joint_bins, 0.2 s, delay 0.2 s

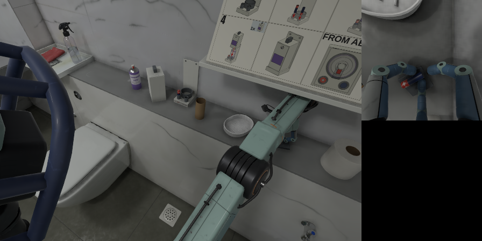R joints 33 41 35 12 86 27, 600 -328 10, 14 0 -99, 50 -86 7, 26, tips 0 -21 132, 18 11 133, -18 10 132. Torso joints 21. Base. Camera -9 -57 642, 69 16 -71, 23 -97 0

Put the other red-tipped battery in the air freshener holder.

129 129 127 128 129 127 47 128 128 128 128 128 128 128 128 128 128 128 128 128
